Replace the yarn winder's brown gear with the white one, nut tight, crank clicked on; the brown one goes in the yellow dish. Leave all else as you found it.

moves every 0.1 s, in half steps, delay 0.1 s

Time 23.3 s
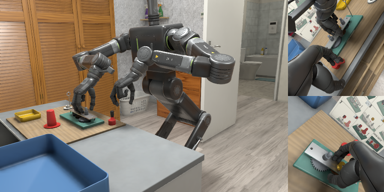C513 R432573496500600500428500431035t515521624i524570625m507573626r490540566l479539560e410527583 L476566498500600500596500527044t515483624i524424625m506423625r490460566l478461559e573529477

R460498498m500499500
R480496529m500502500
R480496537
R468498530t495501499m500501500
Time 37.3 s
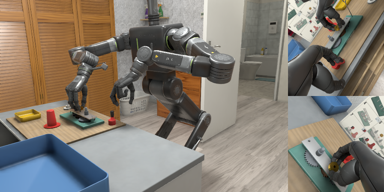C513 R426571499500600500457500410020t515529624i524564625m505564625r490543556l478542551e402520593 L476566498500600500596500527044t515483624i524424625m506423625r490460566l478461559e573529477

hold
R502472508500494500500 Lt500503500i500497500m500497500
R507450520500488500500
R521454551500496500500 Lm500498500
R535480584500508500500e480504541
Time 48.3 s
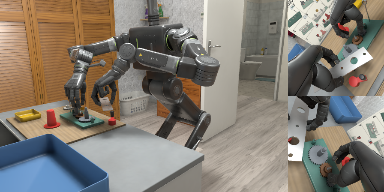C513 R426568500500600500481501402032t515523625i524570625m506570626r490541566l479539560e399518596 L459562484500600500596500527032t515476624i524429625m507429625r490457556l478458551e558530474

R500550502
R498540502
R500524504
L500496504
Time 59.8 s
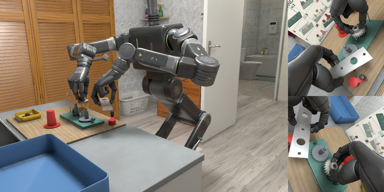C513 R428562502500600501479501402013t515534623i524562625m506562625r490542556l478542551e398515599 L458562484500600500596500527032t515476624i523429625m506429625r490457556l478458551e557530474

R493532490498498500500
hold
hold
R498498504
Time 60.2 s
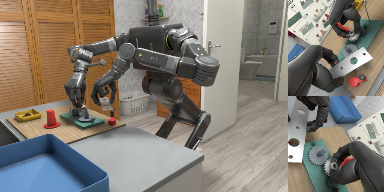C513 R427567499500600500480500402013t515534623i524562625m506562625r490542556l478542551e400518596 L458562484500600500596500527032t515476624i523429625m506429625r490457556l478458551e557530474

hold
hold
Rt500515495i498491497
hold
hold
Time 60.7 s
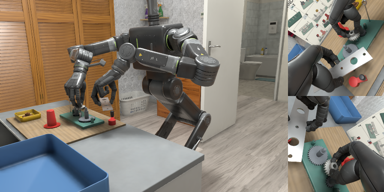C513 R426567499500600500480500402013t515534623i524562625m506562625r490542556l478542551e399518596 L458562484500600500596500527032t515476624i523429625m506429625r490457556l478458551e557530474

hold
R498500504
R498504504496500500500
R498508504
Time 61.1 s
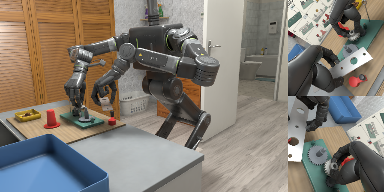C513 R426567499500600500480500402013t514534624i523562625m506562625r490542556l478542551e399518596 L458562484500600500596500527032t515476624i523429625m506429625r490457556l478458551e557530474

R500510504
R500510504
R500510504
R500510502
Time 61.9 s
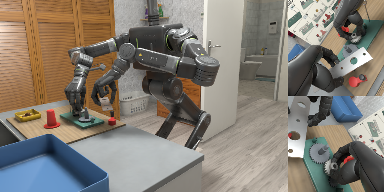C513 R426572500500600498480499402013t514534624i523562625m506562625r490542556l478542551e400521597 L458562484500600500596500527032t515476624i523429625m506429625r490457556l478458551e557530474

R500510502
R500510504
R500508504
R500508502
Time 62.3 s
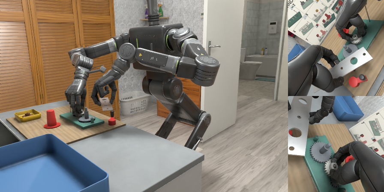C513 R426574500500600499480499402013t514534624i523562625m506562625r490542556l478542551e400522597 L458562484500600500596500527032t515476624i523429625m506429625r490457556l478458551e557530474

R500510502
R500510502
R500510502 Lt504472491
R500506502
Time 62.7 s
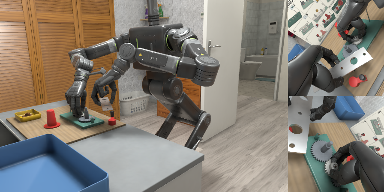C513 R426577500500600498480499402013t514534624i523562625m506562625r490542556l478542551e400523598 L458562484500600500596500527032t515476624i523429625m506429625r490457556l478458551e557530474

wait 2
R500502502t500508498i499496499m500496499
Rt500499500i500499500m500499500
Ri500501500m500501500
R500500504t500499500i500502500m500502500
Rt500498500i500502500m500503500
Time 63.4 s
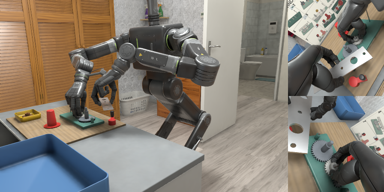C513 R426578499500600498480498402016t514532624i523564625m506563625r490542556l478542551e400524597 L458562484500600500596500527032t516476624i523429625m506429625r490457556l478458551e557530474

R500494504t500497500i500503500m500503500
R502470502t500493500i500506500m500505500r500500503l501498502
R502442502502502500500r500499504l500499503
R505420514502504500500i500502500r500497504l501498506
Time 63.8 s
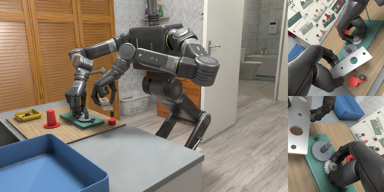C513 R426576500500600499480499402023t514529624i523567625m506567625r490542557l478542551e400523598 L458562484500600500596500527032t516476624i523429625m506429625r490457556l478458551e557530474

R512420533502508500500r500499505l500499504 Lt502472490m500513495
R523446563502516500500m501500500
R529478590502524500500r500500504l500500502 L496498504
R522498607500528500500r500500502 L479496511500492500500
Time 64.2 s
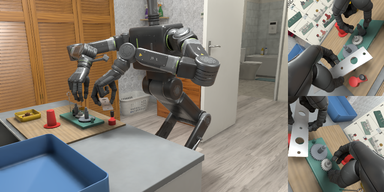C513 R430562508500600500472500404030t514525624i523569625m506569625r490541563l478540557e397516600 L458562484500600500596500527032t516476624i523429625m507429625r490457556l478458551e557530474

R504502610500530500500r500500502l500500502 L461494520500482500500
R472504605502530500500 L440492529500472500500
R447508593502528500500 L428492532500466498500
R429510582502526500500 L422492536500462500500
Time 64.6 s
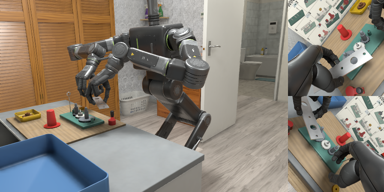C513 R428562529500600499453499412030t514524624i523569625m507569625r490541566l478540559e393516613 L450561488500600500592500540032t516476624i523429625m507429625r490457556l478458551e548533475

R428514572502524500500 L420492536498462500500
R449524551500516500500 L422496534498464500500
R474534527500508500500 L430500530498466500500
R493526510 L453518521500476500500e438504527
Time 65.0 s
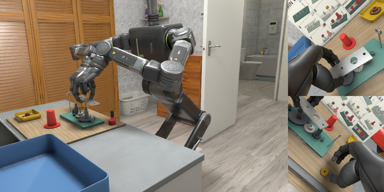C513 R416567541500600500441500419030t514524624i523569625m507569625r490541566l478540559e391517630 L434560494500600500578500562032t516476624i524429625m507429625r490457556l478458551e526535480

L475530511500488500500
L494526502
L502510502
L504500502500500502500
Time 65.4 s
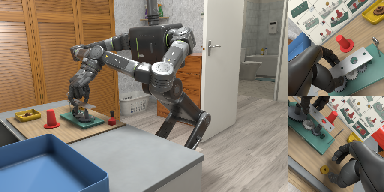C513 R416569542500600500441500419030t514524624i523569625m507569625r490541566l478540559e392518632 L428565497501600500573499569032t516476624i524429625m507429625r490457556l478458551e517537484

hold
L502498500
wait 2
R502498498 L502496498
hold
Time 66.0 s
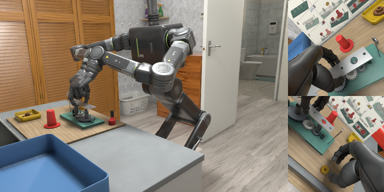C513 R416569542500600500441500419030t514524624i523569625m507569625r490541566l478540559e392518631 L429565497500600500573500569032t516476624i524429625m507429625r490457556l478458551e518537484

Lt501472491
hold
hold
Rt501497500i500503500m500503500 L504508500
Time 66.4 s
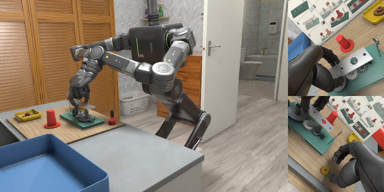C513 R416569542500600500441500419030t514524624i523569625m507569625r490541566l478540559e392518631 L429565496500600500573500569032t514476624i524429625m507429625r490457556l478458551e518537484

L504520500
L504526500
L502520500
L500514498
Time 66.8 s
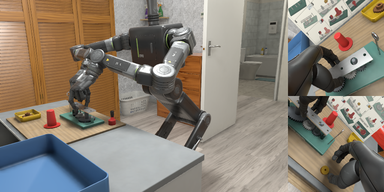C513 R416569542500600500441500419035t515522624i523572625m507572625r490541566l478540559e392518631 L429569496500600500573500569032t514476624i524429625m507429625r490457556l478458551e519539484

L498506498
L500502502
L502502504t504472491
R502498500 L506502504
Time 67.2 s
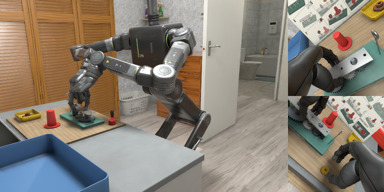C513 R416569542500600500441500419035t515522624i523572625m507572625r490541566l478540559e392518631 L428571496500600500573500569032t514476624i524429625m507429625r490457556l478458551e519540485

L508502504500502500500
L506500498
L502496496
L500496496
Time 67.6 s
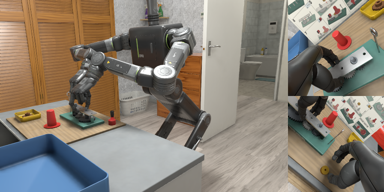C513 R416569542500600500441500419035t515522624i523572625m507572625r490541566l478540559e392518631 L429572496500600500573500568032t515476624i524429625m507429625r490457556l478458551e520540485

L498498498
L500498500
L502498502
hold
hold
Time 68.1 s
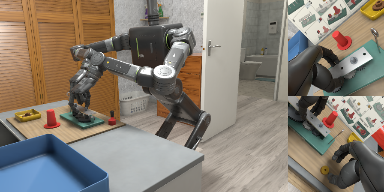C513 R416569542500600500441500419035t515522624i523572625m507572625r490541566l478540559e392518631 L429572496500600500573500568032t515476624i524429625m507429625r490457556l478458551e520540485

L502498502
hold
L502498504
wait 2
L502498500
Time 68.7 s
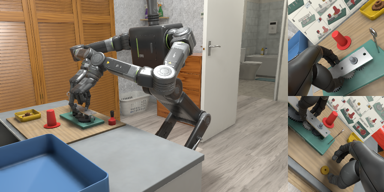C513 R416569542500600500441500419035t515522624i523572625m507572625r490541566l478540559e392518631 L429572497500600500573500568032t515476624i524429625m507429625r490457556l478458551e520540485

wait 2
L502500500
L502504500
L502508500
L502508500
L502508500
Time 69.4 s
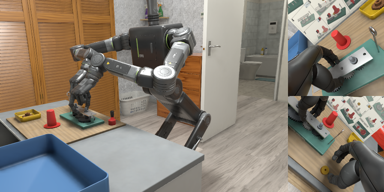C513 R416569542500600500441500419035t515522624i523572625m507572625r490541566l478540559e392518631 L429573497500600500573500568032t515476624i524429625m507429625r490457556l478458551e520541485

L502508500
L502508500
L502508502
L502506502
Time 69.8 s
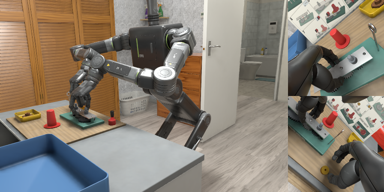C513 R416569542500600500441500419035t515522624i523572625m507572625r490541566l478540559e392518631 L429575496500600500573500568032t515476624i524429625m507429625r490457556l478458551e520542485

hold
L502500500
hold
hold
R502518500 L502502500t501485496i499507498m500507498
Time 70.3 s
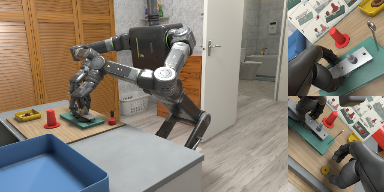C513 R416569542500600500441500419035t515522624i523572625m507572625r490541566l478540559e392518631 L429576497500600500573500568032t515476624i523429625m507429625r490457556l478458551e520542486

R502536500 Lt499500500i500501500m500501500
R502552500 Lt500501500i500499500m500499500
R500554500 L502500502t500501500i500498500m500498500
R500548500 L504498502t500501500i500498500m500498500
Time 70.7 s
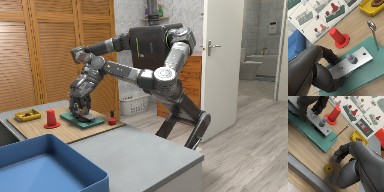C513 R416577541500600500441500419036t515522624i523572625m507572625r490541566l478540559e392521631 L429576496500600500573500568036t515479624i524428625m507428625r490457556l478458551e520542486

R502536500 L502490502t500502500i500497500m500497500
R504518500 L502464500t500507500i500494500m500494500r500500503l500501503
L506438500t500506500i500495500r500501504e489470485
L526426501500506500500i500498500m500498500r500502507l501502506
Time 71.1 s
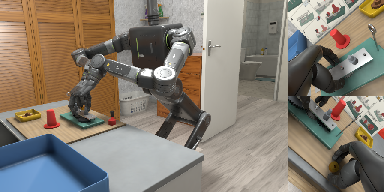C513 R416584541500600500441500419036t515522624i523572625m507572625r490541566l478540559e393525631 L429572497500600500573500568045t515483624i524423625m507423625r490458557l478459552e520542485

L556436503500514500500r500501504
L586456505500522500500r500500504l500500503
L608480506500528500500r500500502l500500502
L618498507500532500500r500500502
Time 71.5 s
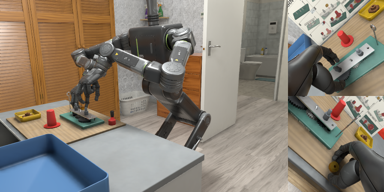C513 R416583541500600500441500419036t515522624i523572625m507572625r490541566l478540559e393526631 L441562497500600500580500560048t515485624i524422625m507422625r490459563l478460557e527536480

L620506505500536500500r500500502
L616514506500536498500l500500501
L610520506502534498500r500501501
R500498502 L590518507502528498500r500501501e618462507
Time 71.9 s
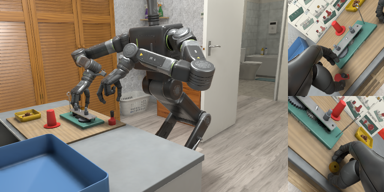C513 R416583541500600500441500419036t515522624i523572625m507572625r490541566l478540559e393526631 L465563498500600499592501539048t515485624i524422625m507422625r490459565l478461559e554535476

L566514504502522500500
L536508504500512500500
hold
hold
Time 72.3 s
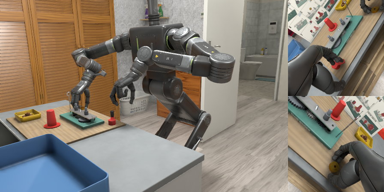C513 R416583541500600500441500419036t515522624i523572625m507572625r490541566l478540559e393525631 L476566498500600500596501527048t515485624i524422625m507422625r490460566l478460559e573528477

hold
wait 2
Rt500502500i500498500m500498500
Rt500507500i500493500m500492500
Rt500505500i500494500m500495500
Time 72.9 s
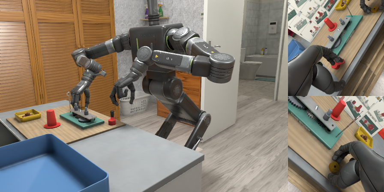C513 R416583541500600500441500419035t515522624i523572625m507572625r490541566l478540559e393525631 L476566498500600500596500527048t515485624i524422625m507422625r490460566l478460559e573528477

Rt500505500i500499500m499498500l501500500
Rt501511498i500496499m499496498r500500497l501500498
Rt501518495i499493498m499492497
R500494500t501513496i499494498m500493497r500500497l501500497
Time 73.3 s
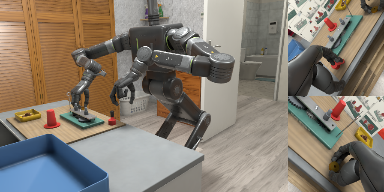C513 R416583541500600500441500419021t516530624i524566625m506566625r490541564l479540558e393525631 L476566498500600500596500527048t515485624i524422625m507422625r490460566l478460559e573528477

R502472500t501513496i499492498m500492497r500500497
R506446496m500491497l500500498
R523430481500496500500t500513496r500500497l500500498
R544428462500492500500t500514496l500500498
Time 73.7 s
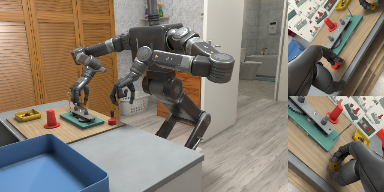C513 R416577541500600500441500419020t516530623i524565625m506565624r490540561l479540555e393523631 L476566498500600500596500527048t515485624i524422625m507422625r490460566l478460559e573528477

R563442445500488500500t500515495r500501497l500501498 L502498500
R572460434500486500500l500501498
R566472424502486500500t501516495r500501498l500501498
R553474415500484500500i499492498
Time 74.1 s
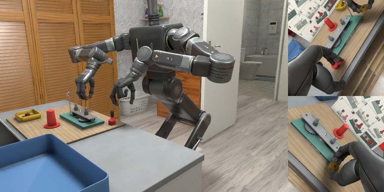C513 R429567529500600500448500415020t515531623i524565625m506566625r490541558l479541552e393520616 L476566498500600500596500527048t515485624i524422625m507422625r490460566l478460559e573528477

R521480407500484500500m500491497r499501499l500501499
R491488403498486500500
R469496404498486500500
R463504414498488500500r500501499
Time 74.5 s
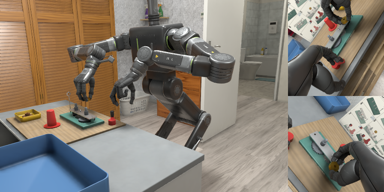C513 R432564512500600501456501410020t515531623i524565625m506565625r490542557l478542551e398518600 L476566498500600500596500527048t515485624i524422625m507422625r490460566l478460559e573528477

R471520444498492500500
R485532475
R494528496
hold
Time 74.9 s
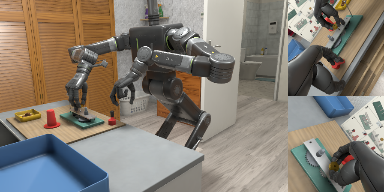C513 R427569499500600501462501408020t515531623i524565625m506565625r490543556l478542551e401518593 L476566498500600500596500527048t515485624i524422625m507422625r490460566l478460559e573528477

hold
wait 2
R500498504
R498498506
hold
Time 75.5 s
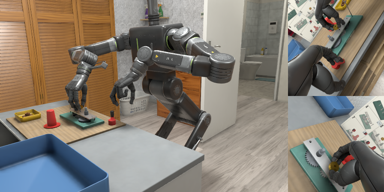C513 R427569499500600500462500408020t515531623i524565625m506565625r490543556l478542551e401519594 L476566498500600500596500527048t515485624i524422625m507422625r490460566l478460559e573528477

hold
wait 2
R500498504498500500500
R500500504496500500500
R500504504
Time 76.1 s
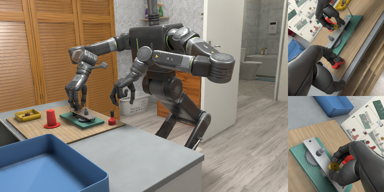C513 R426569499500600500462500408020t515531623i524565625m506565625r490543556l478542551e401519594 L476566498500600500596500527048t515485624i524422625m507422625r490460566l478460559e573528477

R500506502
R500508502498504500500
R502508502498512500500
R502506502500522500500
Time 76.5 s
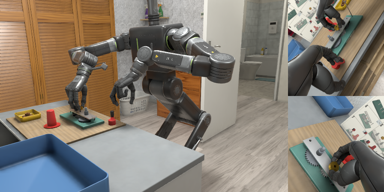C513 R426571499500600498461498408020t515531623i524565625m506565625r490543556l478542551e401521595 L476566498500600500596500527048t515485624i524422625m507422625r490460566l478460559e573528477

R502504502500530500500
R500502502500536500500
R500500502500540500500
R500498502500540502500
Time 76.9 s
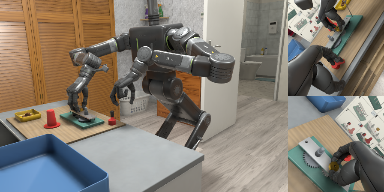C513 R426572499500600498447498415020t515531623i524565625m506566625r490543556l478542551e403522592 L476566498500600500596500527048t515485624i524422625m507422625r490460566l478460559e573528477

R500500502500536502500
R500500502500524502500
hold
hold
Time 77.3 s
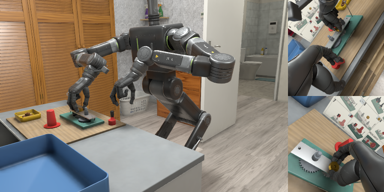C513 R427573499499600498426498433020t515530623i524565625m506566625r490543556l478542551e406523587 L476566498500600500596500527048t515485624i524422625m507422625r490460566l478460559e573528477

hold
R496498502502498498500t501508498i499496499m500495498
R488498501504496496500t499500500i500499500m500499500
R464496498t500499500i500501500m500501500
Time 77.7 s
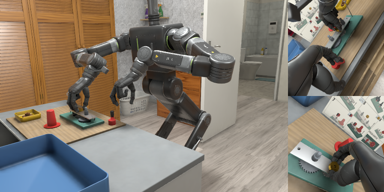C513 R426573499499600499426499433021t516529624i524565625m506565625r490543556l478542551e407523587 L476566498500600500596500527048t515485624i524422625m507422625r490460566l478460559e573528477

R446496497502496500500t499500499i500502500m500503500
R464496496t499503499i500503500m500504500
R506496494498498500500t502504499i500504500m500504500
R535498488t502497500i500505500m500504500r500500503l501498502e515510481
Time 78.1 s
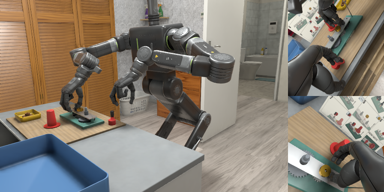C513 R420573499500600501427500431026t513526623i524567625m506568625r490543556l478542551e405522589 L476566498500600500596500527048t515485624i524422625m507422625r490460566l478460559e573528477

R537496478t504495501r500499504l501498503
R526496465t508498501r500497505l500498506
R516496463t510503501m500501501r500498505
R538498498t507507500r500500504l500499503
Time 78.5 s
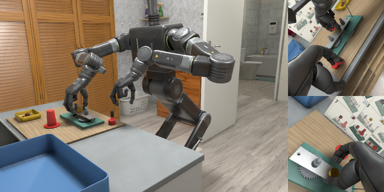C513 R425573494500600501428500431041t514515625i524572625m506571625r490540561l478539556e408523584 L476566498500600500596500527048t515485624i524422625m507422625r490460566l478460559e573528477

R562498540t502505499r500501503l501500502
R539496546t498502500r500500502l501500502
R496496530t497500500r500500502
R471498520m500498499
